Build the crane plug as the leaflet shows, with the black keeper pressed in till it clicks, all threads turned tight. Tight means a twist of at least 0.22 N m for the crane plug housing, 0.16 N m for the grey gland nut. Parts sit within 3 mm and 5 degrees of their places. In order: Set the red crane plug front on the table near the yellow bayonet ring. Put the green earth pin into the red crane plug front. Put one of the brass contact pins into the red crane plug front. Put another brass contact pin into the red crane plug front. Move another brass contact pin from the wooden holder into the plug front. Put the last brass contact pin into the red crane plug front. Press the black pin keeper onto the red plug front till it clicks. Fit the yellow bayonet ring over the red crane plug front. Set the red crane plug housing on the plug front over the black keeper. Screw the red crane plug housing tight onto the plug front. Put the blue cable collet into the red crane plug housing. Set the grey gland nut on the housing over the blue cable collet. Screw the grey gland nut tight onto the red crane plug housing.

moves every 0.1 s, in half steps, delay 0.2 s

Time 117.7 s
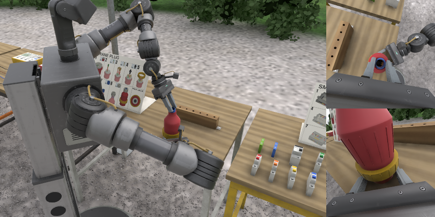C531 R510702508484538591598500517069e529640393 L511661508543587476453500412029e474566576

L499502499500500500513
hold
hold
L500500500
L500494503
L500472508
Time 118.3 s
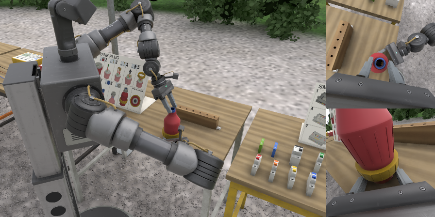C531 R510702508484538591598500517069e529640393 L511661508543587476453500412042e475566576

L497454520500498503530
L495458555500494508500
L492476592500492511500
L493488613500490514500e434500584
L495494617500488514500e434502576
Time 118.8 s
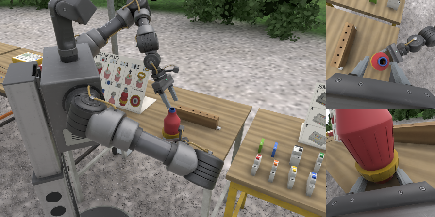C531 R510702508484538591598500517069e529640393 L510654513541588477454498411070e469562581

L496494616500488514500e434506567
L495492612503488514500
L495492612503488514500
L495494615501488513500
L495496617503486511500
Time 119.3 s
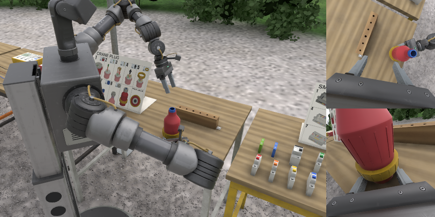C531 R510702509484538591598500517069e529640393 L509652544532593481464493407072e451563601

L493498616504486513500e459502526
L492498614504486513500e464512527
L490500613504486510500e469524528
L485506616504484510500e471524525
L482510616506484511500e477528522
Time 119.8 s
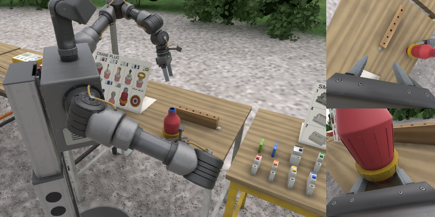C531 R510702509484538591598500517069e529640393 L508651572524596485475491403072e438566611

L476516613506484511500
L472520611504484510500
L466524609504482510500
L462530604504482510500
L458536600506482509500
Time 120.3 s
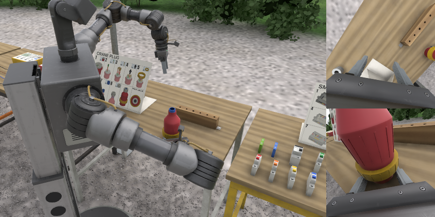C531 R510702508484538591598500517069e529641393 L502654605515598491492493401072e431573618

L452540597506482509500
L445546593504484507500
L443550587504484507500
L438554583504484507500
L436558577504484507500
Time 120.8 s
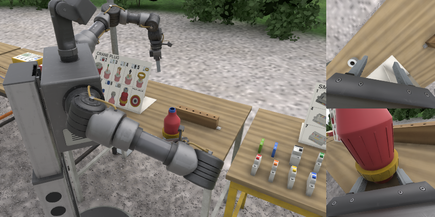C531 R510702508484538591598500517069e529641393 L490664632508600496508495400072e426580622

L433560571504484507500e476550518
L433560566503484506500e474552517
L436562560503486506500
L443560550503488506500
L463550531503492503500e487538507
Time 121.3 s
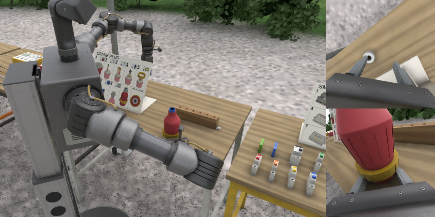C531 R510702508484538591598500517069e529640393 L473679652502600499523499403072e420591626

L483542514
L494528503
L499514501
L500504500
hold
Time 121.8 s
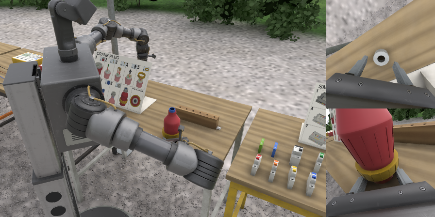C531 R510702509484538591598500517069e529641393 L465692660499600501529501404072e418600628

hold
hold
L499522496
L497544494e501532501
L497552497
L499544501
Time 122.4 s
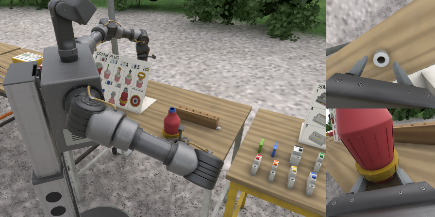C531 R510702508484538591598500517069e529641393 L465694659500600501529501404072e418601628

L500524500
hold
L500498497
L499498499500500500474
L500500500
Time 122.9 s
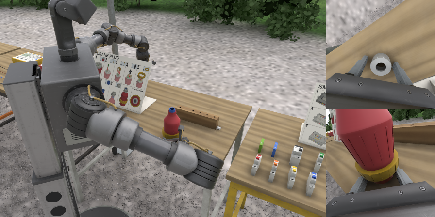C531 R510702509484538591598500517069e529640393 L465703659499600501529501404072e419607628

hold
hold
hold
hold
L506476492500500500495
L516454482500502500500
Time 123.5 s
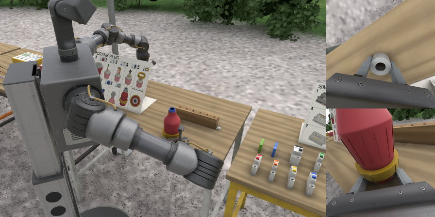C531 R510702509484538591598500517069e529640393 L465703659499600501529501404049e419607628

L537446461500508500500
L557456438500512500500
L569462424500512500500
L570464420499512501500
L566466419499514501500
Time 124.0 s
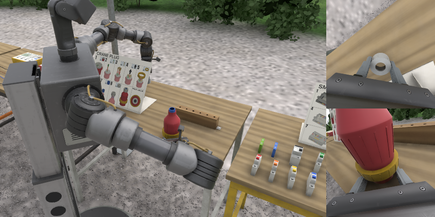C531 R510702509484538591598500517069e529640393 L474693649500600501523501403049e421602627

L564466417500514500500
L560466413500514500500e550474479
L560466410500516500500e555466474
L556466409500516500500e551462472
L550466409497514500500e550468471
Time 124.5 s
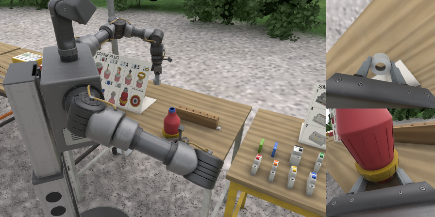C531 R510702509484538591598500517069e529640393 L491684627499600501510501401049e433596623

L546466407497514500500e553474468
L545466406500516500500e550468465
L539468403500516500500e550460459
L535468401500514500500e549466458
L532468398500514500500e547470457
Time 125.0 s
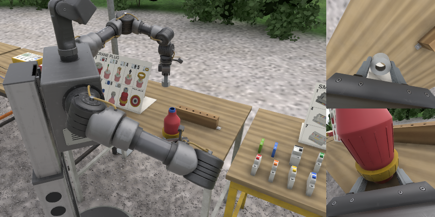C531 R510702509484538591598500517069e529640393 L504675603499600501496501400049e447587615

L529468398499516501500e546472455
L525470397499516501500e546462447
L521470396500514500500e543462444
L514470394499514499500e540470447
L511470394497516500500
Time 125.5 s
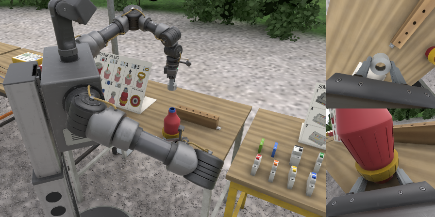C531 R510702509484538591598500517069e529640393 L512667575499600501482501402049e460578602

L507470395499516501500
L502472394500514500500
L500474394500514500500
L497474391500516500500e529466430
L491474391500516500500e522456422
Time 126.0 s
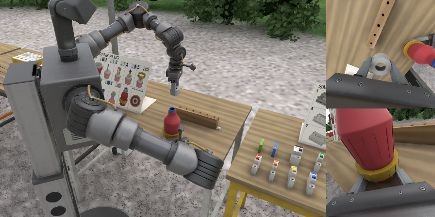C531 R510702509484538591598500517069e529640393 L514660547500600501469501405049e470571587

L488474394500514500500e519464425
L486474394499514501500e521476429
L484478401499512501500e519484434
L485486419497510500500e513488445
L488494442499508499500e509494460
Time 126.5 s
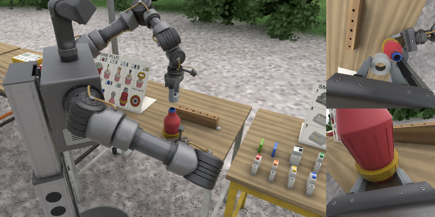C531 R510702508484538591598500517069e529640393 L512653519499600501456501410049e477563567

L493500473500504500500
L496506493
L499508501
hold
L500502500
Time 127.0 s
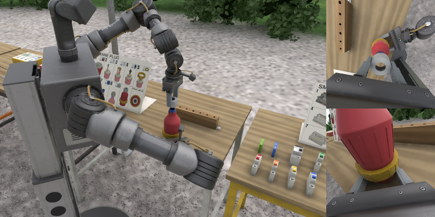C531 R510702508484538591598500517069e529640393 L510653508499600501452500412049e480562558

hold
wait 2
L500524500499500499500
L501548501
L501552501
L500540500
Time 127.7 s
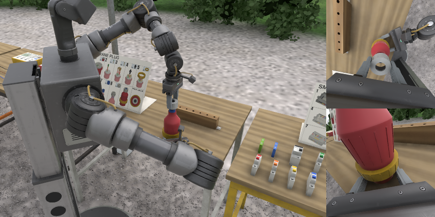C531 R510702508484538591598500517069e529640393 L510657508500600500452500412049e480564558

L497520500
L497506500
hold
hold
L499506501500532500500
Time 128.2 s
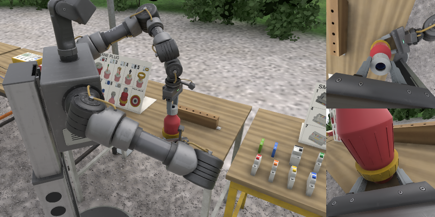C531 R510702508484538591598500517069e529640393 L510663509500600500452500412049e483569559

L499506501500566500500
L499506501500592500500
L499506501500608500500
L499506501500616500500e494480486
L499506501500616500500
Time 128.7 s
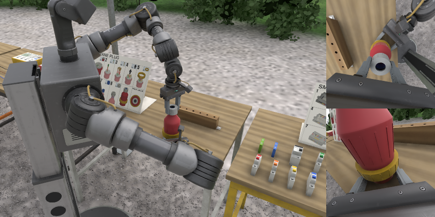C531 R510702508484538591598500517069e529640393 L510663509500600500416500445049e482568558

L501506501500614500500
L501506501501614501500
L501506501500616500500
L500506503500616500500e492478480
L501506501500616500500
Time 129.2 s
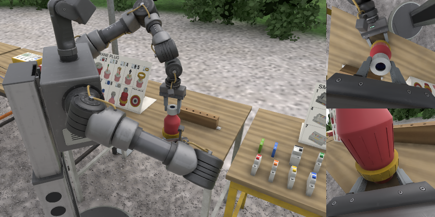C531 R510702508484538591599500517069e529640393 L510663508500600500411500545049e481562555

L501506501500608500500
L501506501501568499500
L501506501501528499500
hold
L501506501500502500500
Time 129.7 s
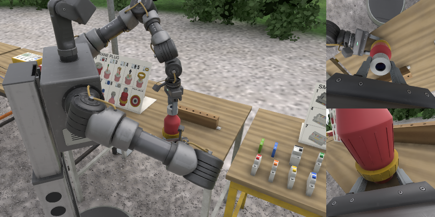C531 R510702508484538591599500517069e529640393 L510663509500600500472500596049e479557551

hold
hold
L500506500500500500512
hold
hold
hold
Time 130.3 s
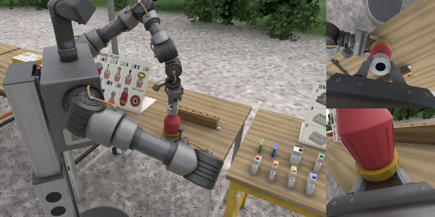C531 R510702508484538591599500517069e529640393 L510663509500600500473500596050e479557551

L499498501501496499500
L499498501501474499500
L499498499500446500500
L499500499500418500500
L500500500500400500500
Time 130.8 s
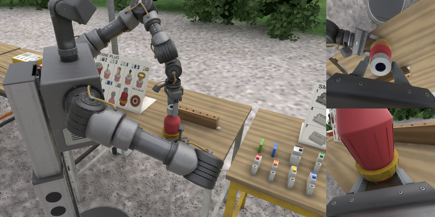C531 R510702508484538591598500517069e529640393 L510664509500600500466500594061e479558551

L500500500500394500500
L500500500500390500500
L500500500500390500500e506514511
L499500499500390500500
L497500500500392500500
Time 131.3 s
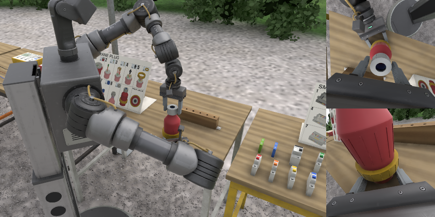C531 R510702508484538591598500517069e529640393 L510664509500600500406500534061e481563555

L499500499500390500500
L500500500500392500500
L500500500501392499500
L499500501501390499500e504516507
L499498499500390500500
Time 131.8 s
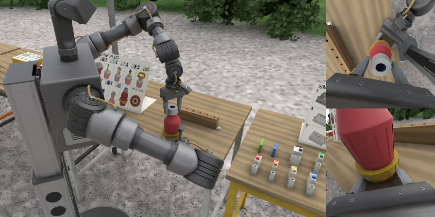C531 R510702508484538591598500517069e529640393 L510664509500600500421499439061e483568558

L499500499500392500500
L500500500500390500500
L500500500500390500500e500502500
L499500501500392500500e497490494
L497498500500392500500
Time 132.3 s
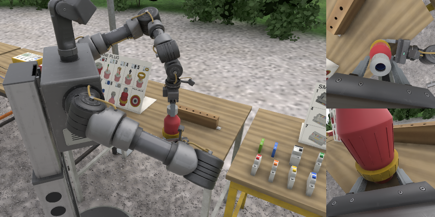C531 R510702508484538591598500517069e529640393 L510664509500600500510500400061e484574560

L499498499500390500500e500500500
L500500500500390500500e500496494
L500500500500390500500
L499500499500392500500e501502499
L499500501500390500500e499494496
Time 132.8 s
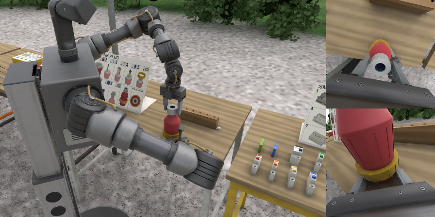C531 R510702508484538591598500517069e529640393 L510664509500600500589500455061e484572560

L499498501500390500500
L499498499500390500500e500502500
L500500500500388500500e500498497
L500500500500392500500
L499500499500392500500e504512504
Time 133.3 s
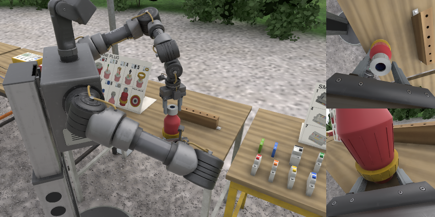C531 R510702508484538591598500517069e529640393 L510664509500600500586500551061e484573560

L499500501500398500500
L499498501500434500500
L497500500500474500500
L499500499
hold
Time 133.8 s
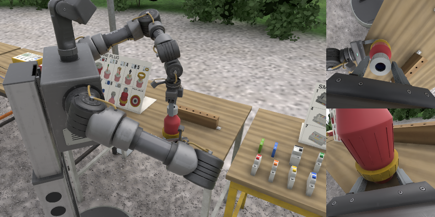C531 R510702508484538591598500517069e529640393 L510664509500600500516500599061e485575561

L500500500500502500485
hold
L500500500500500500500
hold
L497498500500504500500
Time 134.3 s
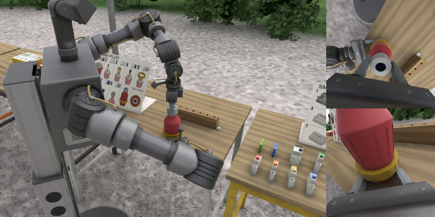C531 R510702508484538591598500517069e529640393 L510664509500600500515500599049e485576561

L497498500500528500496
L499500499500556500500
L500500500500584500500e496482493
L500500500500602500500
L499500501500610500500
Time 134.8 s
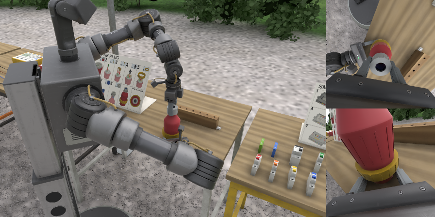C531 R510702508484538591598500517069e529640393 L510664509500600500535500594049e485575561

L499500501500612500500e493478490
L500500500500614500500
L500500500500612500500
L500500500500614500500
L499500501500614500500e493478487
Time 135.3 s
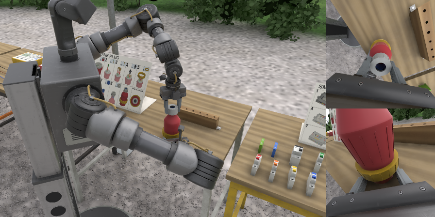C531 R510702508484538591598500517069e529640393 L510664509500600500597500523049e483569559

L499500501500612500500
L500500500501614499500
L500500500501612499500e493478482
L500500500500610500500
L500500500500614500500
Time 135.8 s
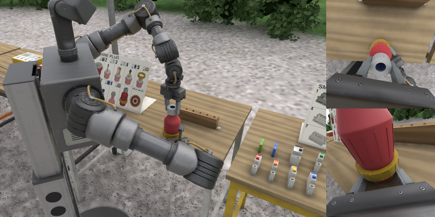C531 R510702508484538591599500517069e529640393 L510664509500600500569500428049e482564556

L500500500500614500500e492478483
L500500500500612500500
L500500500500614500500
L500500500500614500500
L500500500499614499500e490478479
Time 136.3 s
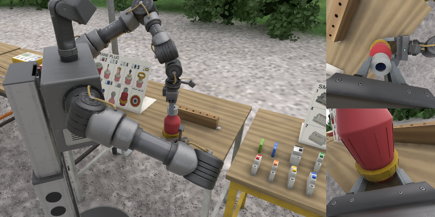C531 R510702508484538591598500517069e529641393 L510664509499600500474500403049e479559551

L500500500499612499500
L500498500500612500500e497494494
L500498500500614500500
L500498500500614500500e500500500
L500498500499614499500
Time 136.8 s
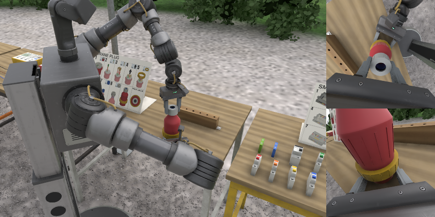C531 R510702508484538591598500517069e529641393 L510664509499600500404499473049e478555547

L499498499499612499500e501502504
L499498499500612500500e503504506
L500498500500612500500
L500498500499612499500
L499498499499604499500
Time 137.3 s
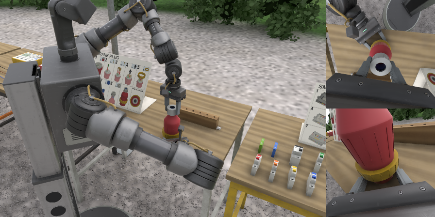C531 R510702508484538591598500517069e529640393 L510664509500600500428499569049e478555547

L499498499500568500500e492486483
L499498499500526500500
hold
L499498501
L499498501500500500512
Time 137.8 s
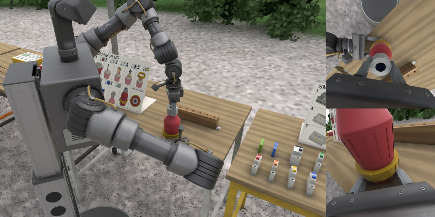C531 R510702508484538591598500517069e529641393 L510664509500600500490500599049e477553544

hold
hold
hold
L499500499500494500500
L500500500500472500500
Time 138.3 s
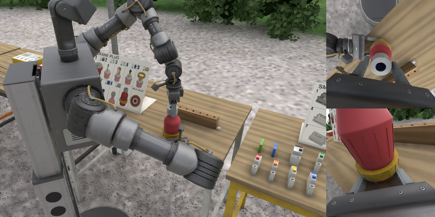C531 R510702509484538591598500517069e529640393 L510664509500600500491500600061e476552544

L499500501500444500500
L497500500499416499500
L499500499500398500500
L500500500500390500500e507514516
L500500500500388500500
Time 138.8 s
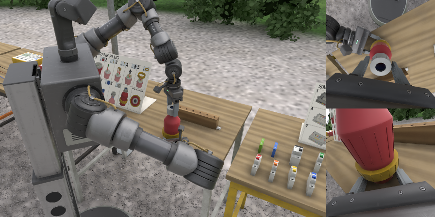C531 R510702508484538591598500517069e529640393 L510664509500600500455500589061e477554547

L500498500500388500500
L500498500500386500500
L500500500501386499500
L499500499501388499500
L499500499500388500500e507516513
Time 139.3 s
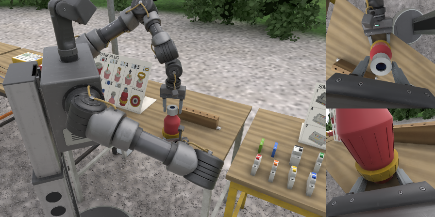C531 R510702508484538591598500517069e529640393 L510664509500600500400500507061e479559552

L500500500500388500500
L500500500500386500500
L497500500500388500500
L499498501500388500500e504516510
L499500501500388500500
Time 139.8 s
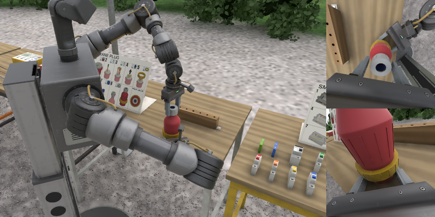C531 R510702508484538591598500517069e529640393 L510664509500600500443500418061e482564555

L499500499500386500500
L499500499500388500500
L500500500500388500500
L500500500500388500500e506516503
L499500499501386501500
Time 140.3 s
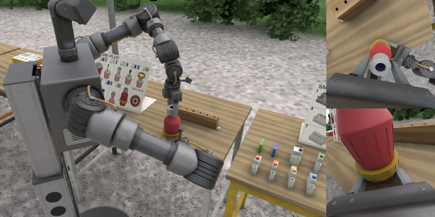C531 R510702508484538591598500517069e529640393 L510664509500600500541500409061e483570559

L499498499501386501500
L499500499500386500500e500500500
L499500501501386499500
L499498501501388499500e500498500
L500500500500388500500e499494499
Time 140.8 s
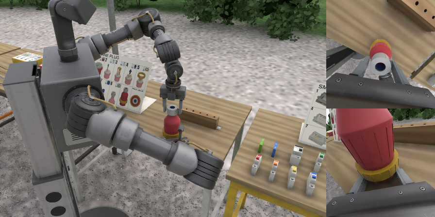C531 R510702508484538591598500517069e529640393 L510664509500600500599500488061e484574560

L500500500500386500500
L499500499500386500500e501510504
L500498500500388500500e501510504
L500498500500396500500e497492500
L499500501500432500500
